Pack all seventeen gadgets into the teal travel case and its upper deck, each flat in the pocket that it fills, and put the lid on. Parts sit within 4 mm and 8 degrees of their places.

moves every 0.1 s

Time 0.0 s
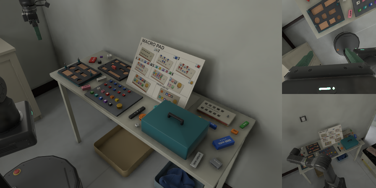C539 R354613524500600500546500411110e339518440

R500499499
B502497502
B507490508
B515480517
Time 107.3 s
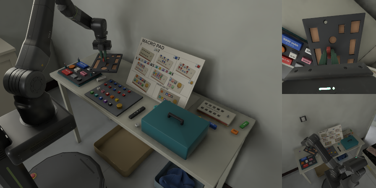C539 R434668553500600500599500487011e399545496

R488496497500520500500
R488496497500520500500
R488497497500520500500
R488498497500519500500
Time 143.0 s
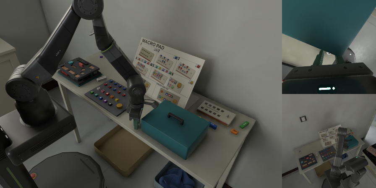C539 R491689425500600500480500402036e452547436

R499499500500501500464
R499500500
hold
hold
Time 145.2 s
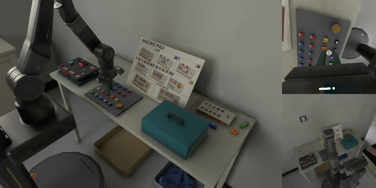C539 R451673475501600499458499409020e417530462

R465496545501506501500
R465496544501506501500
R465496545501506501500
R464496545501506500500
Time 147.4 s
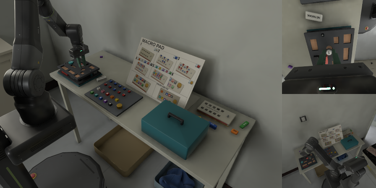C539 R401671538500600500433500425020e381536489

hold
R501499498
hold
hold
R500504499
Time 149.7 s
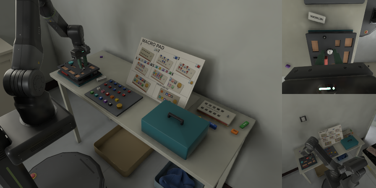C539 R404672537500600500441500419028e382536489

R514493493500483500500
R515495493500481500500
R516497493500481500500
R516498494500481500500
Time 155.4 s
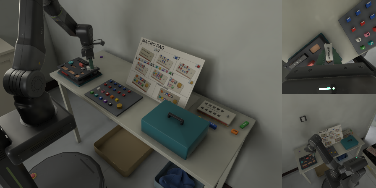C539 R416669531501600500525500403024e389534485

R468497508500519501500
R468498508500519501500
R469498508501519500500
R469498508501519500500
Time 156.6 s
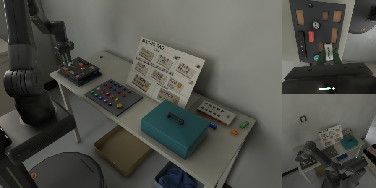C539 R377668542501600500445500416024e367535487

R481503504500511501500
R486504502501509501500
R491504501501506500500
R495504501500503500500
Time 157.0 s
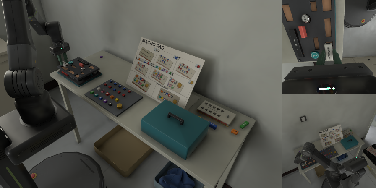C539 R370670544500600500434500425024e364536489

hold
hold
hold
hold
R500505498500501500500
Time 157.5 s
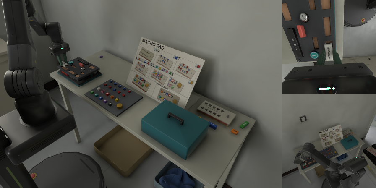C539 R370670544500600500434500425024e363537489

R500511498
R500512499
R500508500
R500506499
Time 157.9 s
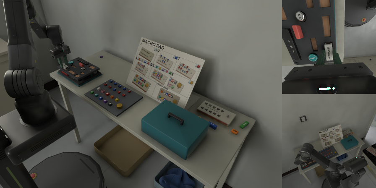C539 R369675544500600500433500426024e363539492

R500504499
R500502499
R500501499
hold
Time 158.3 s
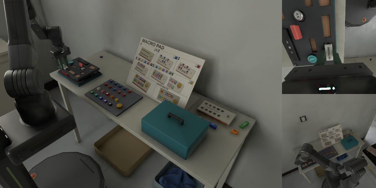C539 R369676544500600500433500426024e363540493

hold
R500500499500500500510
R500500499500500500507
hold
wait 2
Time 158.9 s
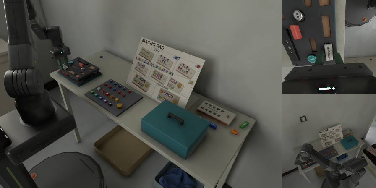C539 R369676544500600500433500426031e363540493

R501499499
R501495500
R502487501500499500500
R507482507500496500500
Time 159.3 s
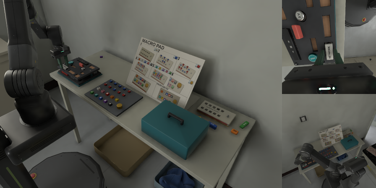C539 R370674544500600500433500425031e363539492

R516480517500492500500
R525484527500488500497
R531492535500484500500
R535500539500483500500
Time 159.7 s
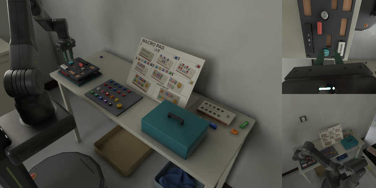C539 R379668555500600500447500415030e369540494

R536504540500482500500
R535506540500482500500
R535507540501482500500
R535507540501482499500
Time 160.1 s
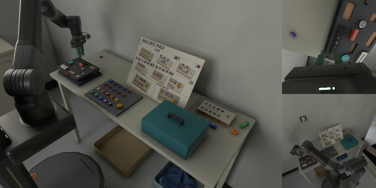C539 R394670573499600499471499404028e377551505

R535507540501482499500
R534508539501483500500
R534509537501483500500
R531509534500485500500
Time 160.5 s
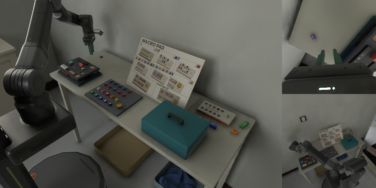C539 R409674590500600500497500400028e385565516

R526509530500487500500
R521509524501489500500
R516509518501491500500
R511509512501494499500
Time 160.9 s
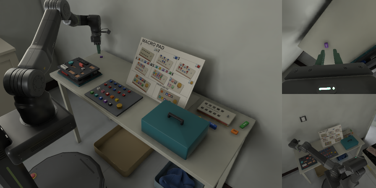C539 R418679602500600499514500401028e390579523

R506507506
R502504502501499500500
hold
hold
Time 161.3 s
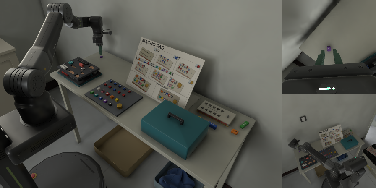C539 R420681604500600500517500401028e391583524

hold
hold
hold
R500506499500498500500
R499513500500497500500
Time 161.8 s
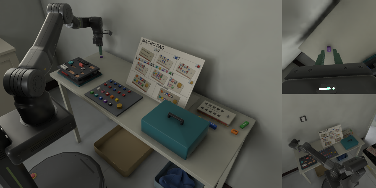C539 R420683604500600500519500402028e391584524

R499515500
R500511499
R500508498
R500506499
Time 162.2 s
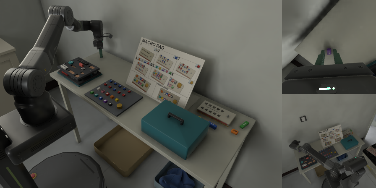C539 R420688604500600500519500402028e391587526

hold
hold
R500498499500500500472
R500499499
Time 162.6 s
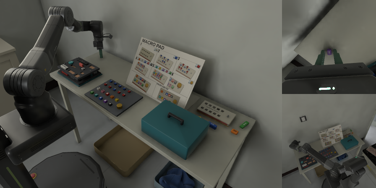C539 R420689604500600500519500402028e391588526

R500500499
hold
hold
hold
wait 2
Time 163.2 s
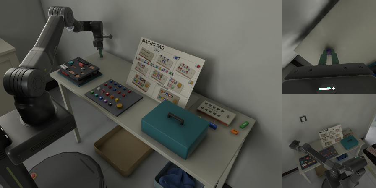C539 R420689604500600500519500402014e391588526

R500491498
R500482495500501500500
R497473485500505500500
R494470472500509500500
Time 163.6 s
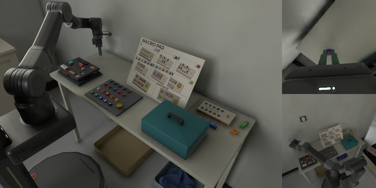C539 R419681600500600500514500401014e391581524

R491472460500513500500
R489478451500516500500
R488484447500518500500
R488487446499519500500
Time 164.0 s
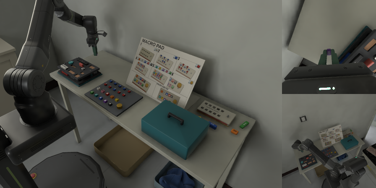C539 R414673579500600501490501400014e388560512

R488489446499519500500
R487490445500519500500
R487490445500519500500
R488491445499518500500
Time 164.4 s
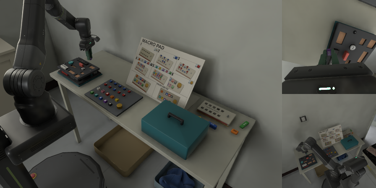C539 R409669557500600501463501407014e385544499

R488493447499518500500
R488495449500518500500
R489497453500516500500
R491500459500513501500
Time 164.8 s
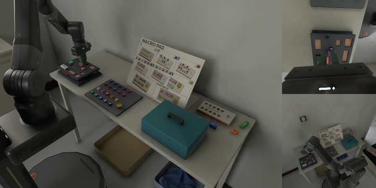C539 R404667536500600500441501419014e382534487

R494504468500510501500
R496507477499508500500
R497507486499505500500
R498506493500502500500
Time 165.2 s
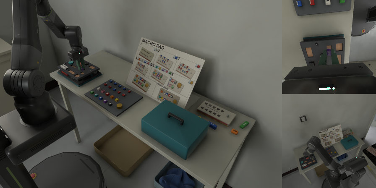C539 R402670527500600500433500425014e382532484

R499504498
hold
hold
hold
R501504499
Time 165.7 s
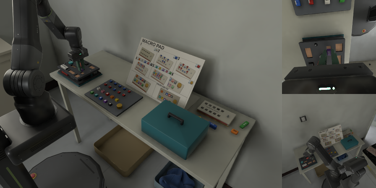C539 R402671527500600500433500425014e382533484

R501509498
R500510498
R500508499
R500505499
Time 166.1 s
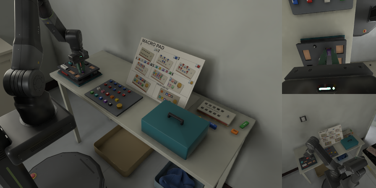C539 R402675527500600500433500425014e382535487

R500504499
R500502499
R500501499
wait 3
R500500499500500500510
R500500499500500500507
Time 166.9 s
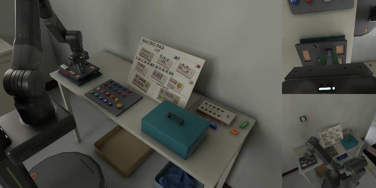C539 R402676527500600500433500425014e382536489

hold
hold
hold
hold
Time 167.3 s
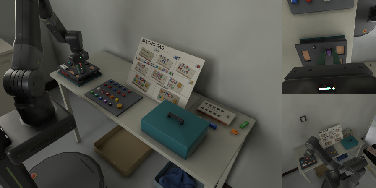C539 R402676527500600500433500425021e382536489

R500495499
R500488498
R498481496
R496477494
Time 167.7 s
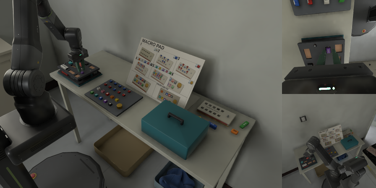C539 R402671526500600500433500425021e382533485

R494478492
R492483491
R494492493
R497500496
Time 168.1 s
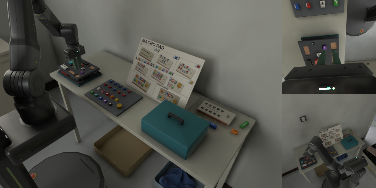C539 R399665524500600500433500425021e380529478

R499503498
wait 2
R500500499
hold
B500498500
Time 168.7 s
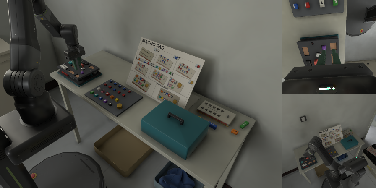C539 R399666523500600500433500425021e379529478

B500490500
B500479500
B500468500
B501459500
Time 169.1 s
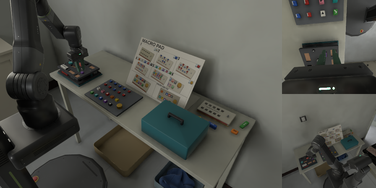C539 R406666517500600500433500425021e385529473

B501450500
B501443500
B500438499
B500434499
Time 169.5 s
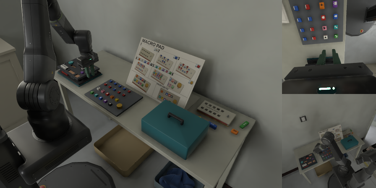C539 R425666500500600500433500426021e403529457

B501432500
B501431500
B501433500
B501437500
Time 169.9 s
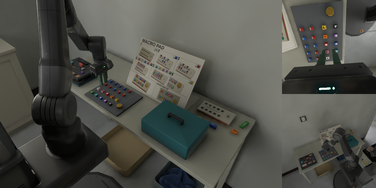C539 R446666480500600500433500426021e424529438

B501443500
B500449500
B500457500
B500467500
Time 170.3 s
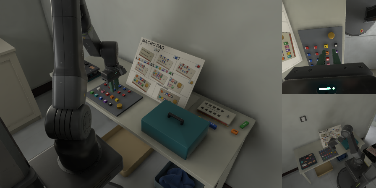C539 R462666466500600500433500426021e441529423

B500478499
B500489500
hold
hold
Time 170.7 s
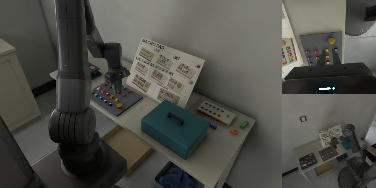C539 R465666463500600500433500426021e445529418

hold
hold
R502499498
R508499496
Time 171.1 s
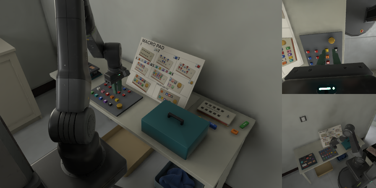C539 R465666463500600500433500425021e445529419

R516500494
R527500490
R537500486500501500509
R545499483
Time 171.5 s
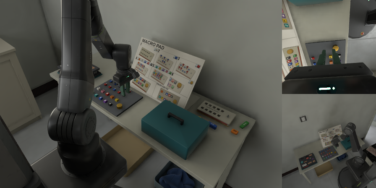C539 R478666459500600500433500426024e451529418

R550499482
R551499481
R551500481
R551500481
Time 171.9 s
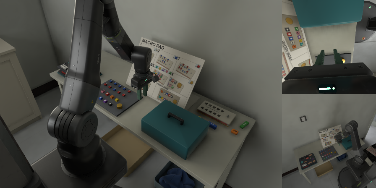C539 R500666452499600500433500426030e463530415

R551500481500501499500
R551499481
R551499482
R550500482
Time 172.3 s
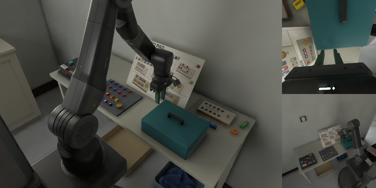C539 R522666444500600500432500427030e476532413

R550500482
R550500481499501500500
R551499481
R550499482
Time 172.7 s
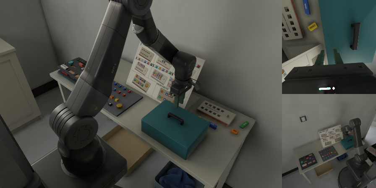C539 R544666436499600500431499427030e489537410

R550499482
R550501482500501499500
R550503482
R547507483
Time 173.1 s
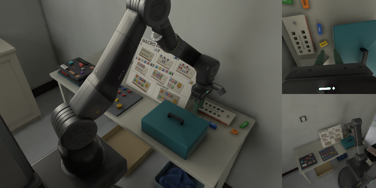C539 R565667429499600500431500428030e501543407

R543513484
R536518487
R528521490
R519520493
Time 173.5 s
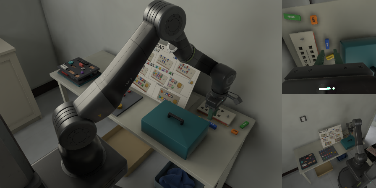C539 R580676424499600500431499428030e513553406

R512518495
R506513498
R501508499
hold
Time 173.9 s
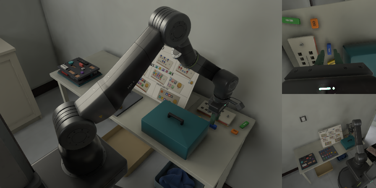C539 R583681423500600500431500428030e517558406

R499500500
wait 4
R498499500
hold
R498499500
hold
hold
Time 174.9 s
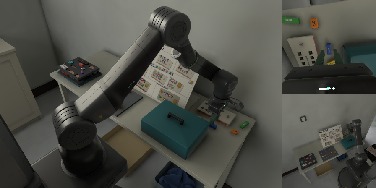C539 R582681423500600500431500428030e517558406

R498505501500501500500
R498511501
R499513501
R499511500
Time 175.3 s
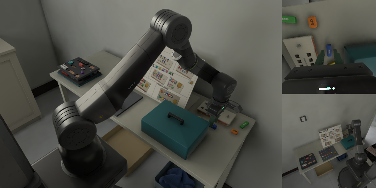C539 R582685423500600500430500429030e519561407

R499507500
R499505500
R499502500
hold
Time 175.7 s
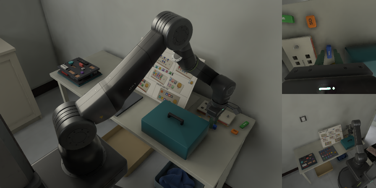C539 R582688423500600500430500429030e520562408

R499499500500500500470
hold
R499500500
hold
hold
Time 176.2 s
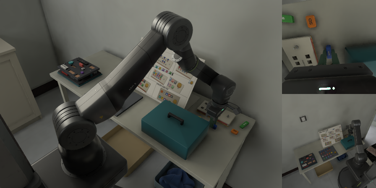C539 R582688423500600500430499429015e520562408

hold
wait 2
R499491500
R496481501
R487472507
